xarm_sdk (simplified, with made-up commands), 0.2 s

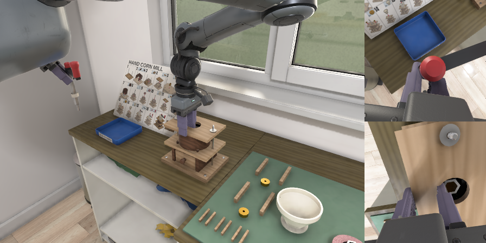R 389 -244 937, 1 0 -100, 94 -35 0, 34. L 453 239 1044, 23 -52 -82, -91 -42 0, 15. Base. Camera -299 -462 1366, 83 28 -49, 30 -95 -3
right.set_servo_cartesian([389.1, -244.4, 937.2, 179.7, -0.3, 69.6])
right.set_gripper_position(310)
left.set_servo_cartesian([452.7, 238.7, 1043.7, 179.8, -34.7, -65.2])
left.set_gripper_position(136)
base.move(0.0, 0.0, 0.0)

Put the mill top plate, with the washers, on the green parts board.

right.set_servo_cartesian([389.1, -244.3, 937.2, 179.7, -0.4, 69.6])
right.set_gripper_position(4)
left.set_servo_cartesian([452.9, 238.9, 1044.9, 179.7, -34.9, -65.2])
left.set_gripper_position(0)
base.move(0.0, -0.1, 0.0)
